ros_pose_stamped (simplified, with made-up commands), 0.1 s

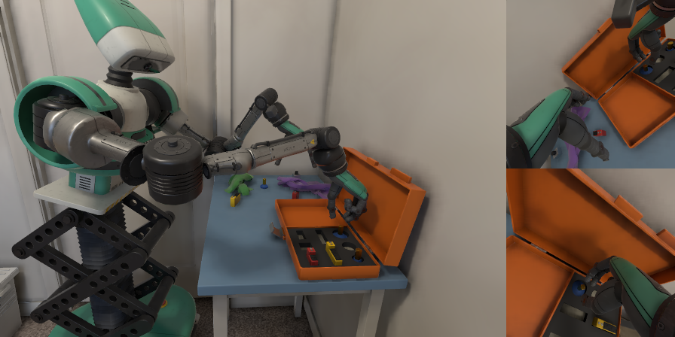R 694 -106 844, -13 6 -99, 99 10 -13, 24, tips 15 27 124, 24 66 125, 7 66 125, -10 41 66, -22 39 60. L 589 99 917, 0 0 -100, -100 0 0, 96, tips 15 12 123, 21 -106 124, 4 -106 125, -13 -107 122, -28 -104 102. Base. Camera 509 -767 1175, -6 95 -31, 100 8 3
right_pose: {position: {x: 0.6944, y: -0.1064, z: 0.8441}, orientation: {x: -0.670, y: -0.739, z: 0.023, w: 0.069}}
right_gripper: {position: 0.0238}
right_thumb: {thumb_x: 0.0149, thumb_y: 0.0274, thumb_z: 0.1244}
right_index: {index_x: 0.0241, index_y: 0.0661, index_z: 0.1250}
right_middle: {middle_x: 0.0065, middle_y: 0.0662, middle_z: 0.1252}
right_ring: {ring_x: -0.0097, ring_y: 0.0407, ring_z: 0.0655}
right_little: {little_x: -0.0215, little_y: 0.0389, little_z: 0.0598}
left_pose: {position: {x: 0.5888, y: 0.0989, z: 0.9169}, orientation: {x: 0.707, y: -0.707, z: 0.000, w: 0.002}}
left_gripper: {position: 0.0960}
left_thumb: {thumb_x: 0.0150, thumb_y: 0.0120, thumb_z: 0.1231}
left_index: {index_x: 0.0211, index_y: -0.1056, index_z: 0.1242}
left_middle: {middle_x: 0.0040, middle_y: -0.1062, middle_z: 0.1253}
left_ring: {ring_x: -0.0126, ring_y: -0.1069, ring_z: 0.1215}
left_little: {little_x: -0.0282, little_y: -0.1044, little_z: 0.1022}
base: {forward: 0.0000, left: 0.0000, turn_left: 0.000}

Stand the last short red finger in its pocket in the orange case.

right_pose: {position: {x: 0.6702, y: -0.1236, z: 0.8564}, orientation: {x: -0.655, y: -0.755, z: 0.014, w: 0.035}}
right_thumb: {thumb_x: 0.0149, thumb_y: 0.0270, thumb_z: 0.1243}
right_middle: {middle_x: 0.0065, middle_y: 0.0663, middle_z: 0.1252}
right_ring: {ring_x: -0.0098, ring_y: 0.0410, ring_z: 0.0653}
right_little: {little_x: -0.0213, little_y: 0.0389, little_z: 0.0600}
left_pose: {position: {x: 0.5886, y: 0.0985, z: 0.9172}, orientation: {x: 0.707, y: -0.707, z: 0.000, w: 0.002}}
